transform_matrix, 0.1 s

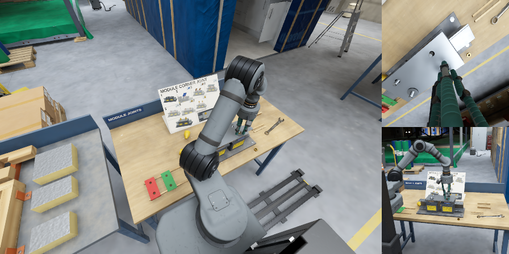R 369 -374 958, -1 -1 -100, 8 -100 1, 28. Base. Camera 8 132 1635, 58 -31 -76, -47 -88 0
matrix: 0.997 0.082 -0.006 0.369 0.082 -0.997 -0.012 -0.374 -0.007 0.011 -1.000 0.958; gripper: 0.028
base: 0.000 0.000 0.000

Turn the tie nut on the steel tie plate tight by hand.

matrix: 0.851 0.525 -0.007 0.369 0.525 -0.851 -0.007 -0.374 -0.009 0.002 -1.000 0.958
